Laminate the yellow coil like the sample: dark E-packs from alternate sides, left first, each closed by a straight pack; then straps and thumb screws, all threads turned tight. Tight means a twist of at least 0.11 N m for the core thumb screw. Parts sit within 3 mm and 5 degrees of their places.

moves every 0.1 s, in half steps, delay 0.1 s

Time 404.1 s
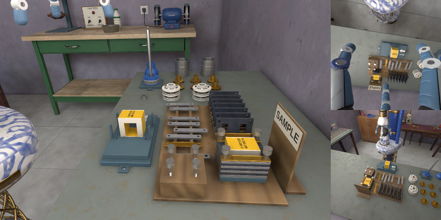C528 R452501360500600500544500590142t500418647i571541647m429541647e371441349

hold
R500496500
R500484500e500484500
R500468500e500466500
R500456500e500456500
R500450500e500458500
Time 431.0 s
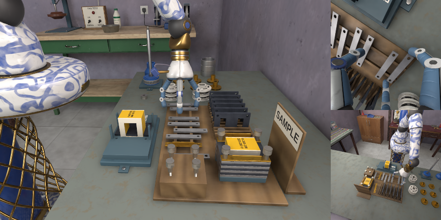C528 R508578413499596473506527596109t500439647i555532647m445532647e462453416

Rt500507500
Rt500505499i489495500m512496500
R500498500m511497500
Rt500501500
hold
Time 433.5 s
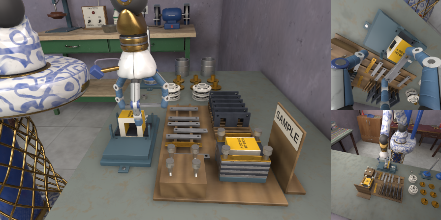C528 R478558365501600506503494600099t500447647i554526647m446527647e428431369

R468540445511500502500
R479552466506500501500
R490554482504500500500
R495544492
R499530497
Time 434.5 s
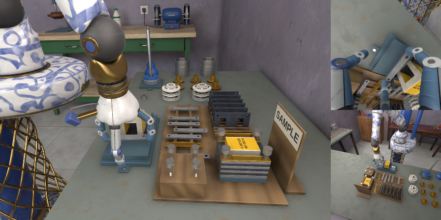C528 R472574354500599514502486599099t500447647i554526647m446527647e430442356

hold
R499506506
R499512513
R499512513500502500500
R500510512
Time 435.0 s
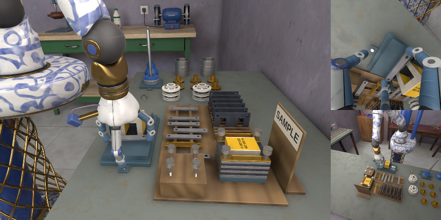C528 R471576356500599514502486599099t500447647i554526647m446527647e431443356

R502506508
R504502505
R502500504500502500500
R500500504500504500500
R500500504500508500500
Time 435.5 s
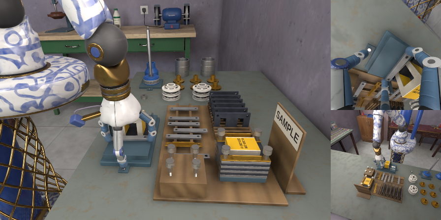C528 R472577358501599514505486599099t500447647i554526647m446527647e433443357

R499500506500508500500
R498500503500506500500
R497500501
hold
hold
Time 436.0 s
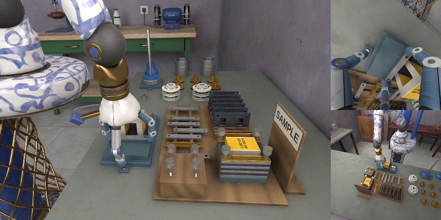C528 R471577359501599514509486599099t500447647i554526647m446527647e433443357

hold
Rt500499500i491498501m509499501
Rt500493500i497502501m503502501
Rt500487500i503506500m497506500
Rt500487499i505507499m495507499
Ri505508499m495506499
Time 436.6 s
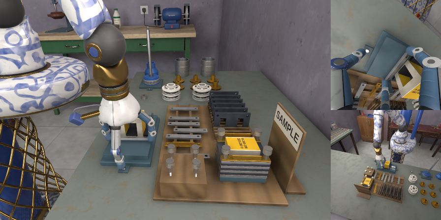C528 R471577358501599514509486599111t500436647i556528647m444530647e433443357

Ri505508499m496506499
Ri504507499m497505499
Rt500499500i502506499
Ri500503499
Ri499502500m501501500
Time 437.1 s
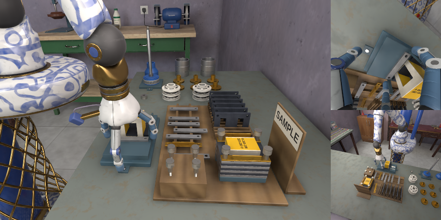C528 R471577359501599514509486599124t500432646i561537646m439536646e433443357

Ri498498501
Ri498497501m502500500
R499500497i497496501
R499500494m502499500
R499500490503500499500i497497501m503498501
R499500483510500499500i497498501
R499502478513500498500t500504500i499500500m501499501
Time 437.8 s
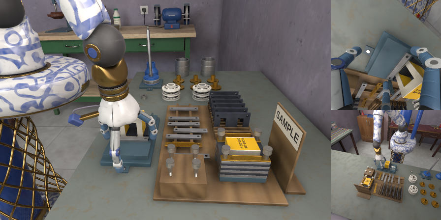C528 R471577357502599514509486599122t500432646i559534647m440536646e432443356

R500502481511500497500t500510500i501501500
R500500493508500498500t500511500
R500500500t500505501i499500500m500499500
R500500504t500497501i494497501m506496501
R500500507t500494500i499500500m501499500
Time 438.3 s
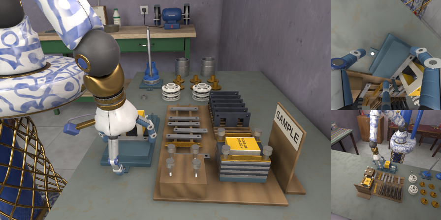C528 R471578354503597523509477597114t500441647i558534647m441534647e428447349

Rt500499500i496497500m505497500
Ri493496499m507495499
hold
Rt500502500i497498500m503498500
Rt500502499i498499500m502499500
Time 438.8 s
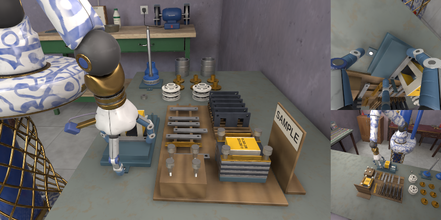C528 R471578355503597523509477597101t500440647i550529647m450529647e428447349

Rt500502499
Rt500503500
Rt500501500i497498500m503498500
R500500504t500502500i499500500m501500500
R501500510t500502500i497498500m504498500
R502500513i501500500m499501500
R502500513
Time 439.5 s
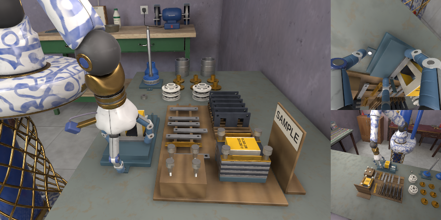C528 R471578356503597523509477597095t500443646i548528647m452527647e428447350

R501500510m498501500
hold
Ri500501500
R499500497
R499500490i500502500
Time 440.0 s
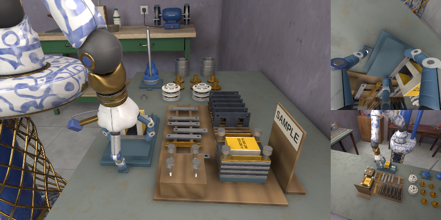C528 R471578358503597523509477597095t500444647i548527647m452528647e429446350

R498498487
R499498490
R500500496
hold
hold
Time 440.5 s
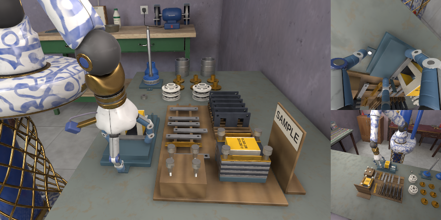C528 R471578356503597523509477597096t500444647i548528647m452528647e428447349

hold
R504486500t500494500i505502500m495503500
R509470501499500502500t500489500i510505500m490506500
R516446505t500488500i511506500m490506500
R524430508497500501500
R539436510494500501500
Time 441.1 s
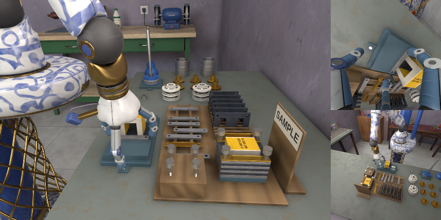C528 R473571356502598522509478597114t500435647i556532647m444532647e427443352

R555448513494500501500
R572468517492500502500
R582486520487500502500
R588494522486500500500
R591496524486498500500
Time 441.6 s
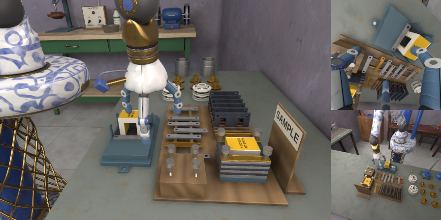C528 R492559361501599513509487599121t500431647i560535647m441534647e437440365

R591496524485500502500
R591496524484500499500
R592496522484500499500
R591496521484500499500
R589496523484500499500
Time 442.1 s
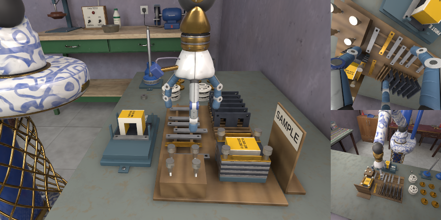C528 R515558366499600500509500600121t500431647i560535647m441534647e450447373

R589496523486500500500
R583500521486498500500
R575504519487498499500
R554506512491500499500
R527506505496500500500
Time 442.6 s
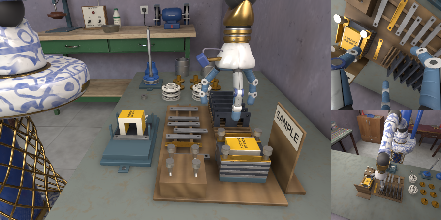C528 R539557371498599487508514599121t500431647i560535647m441534647e465464385

R511504502497500498500
hold
hold
hold
hold
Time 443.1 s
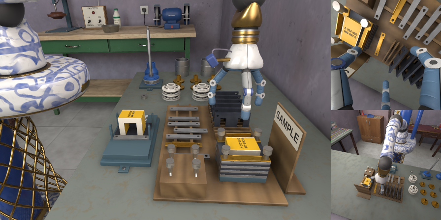C528 R543558372498599484508516598121t500431647i560535647m441534647e467468387

hold
R500508500494500501500
R499520502488500500500
R498532503484500499500
R497538505483498501500
R498532503487498502500
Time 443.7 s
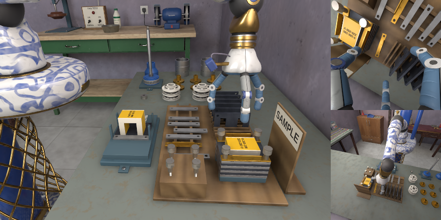C528 R542562372498597477508523597121t500431647i560535647m441534647e469469390

R501520503t500506500i498499500m502499500
R499510502t500508500i493496500m507496500
R499504502t500506500i490494500m510495500
R500502504t500504500m504498500
R500500504503500499500t500499500i499500500
